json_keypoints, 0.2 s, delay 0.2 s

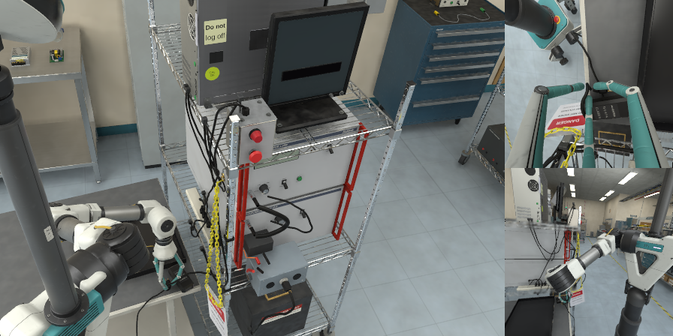R 160 -474 53, -14 15 -98, 39 -90 -20, 22, tips 0 -17 199, 15 9 200, -16 9 199. Base. Camera -616 267 1608, 38 -63 -67, -82 -57 6
{"arm": {"points": [177.2, -492.5, 170.3, 152.0, -455.0, 57.1, 168.3, -493.0, 48.7], "thumb": [0.0, -17.1, 199.5], "index": [14.9, 8.5, 199.8], "middle": [-15.7, 9.1, 198.9]}, "base": [0.0, 0.0, 0.000]}

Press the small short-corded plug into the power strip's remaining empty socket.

{"arm": {"points": [181.2, -496.5, 195.0, 155.4, -459.2, 81.9, 173.3, -497.1, 73.4], "thumb": [0.0, -17.2, 199.4], "index": [14.8, 8.5, 199.8], "middle": [-15.8, 9.1, 199.8]}, "base": [0.0, 0.1, 0.000]}
